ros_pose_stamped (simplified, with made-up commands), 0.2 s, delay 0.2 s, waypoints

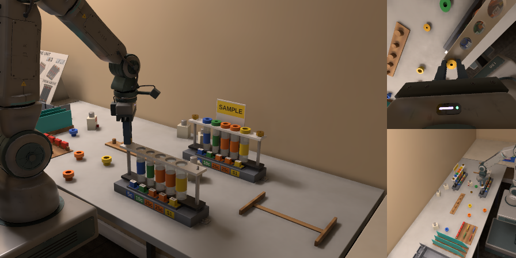R 384 -20 167, 0 0 -100, -77 -64 0, 23. Base. Camera -361 -819 582, 76 56 -33, 60 -80 2
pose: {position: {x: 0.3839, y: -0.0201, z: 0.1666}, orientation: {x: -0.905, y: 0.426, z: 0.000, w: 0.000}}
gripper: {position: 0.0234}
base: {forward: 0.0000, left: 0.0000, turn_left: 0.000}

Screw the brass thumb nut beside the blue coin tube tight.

pose: {position: {x: 0.3840, y: -0.0194, z: 0.1674}, orientation: {x: -0.630, y: 0.776, z: 0.000, w: 0.000}}
gripper: {position: 0.0133}
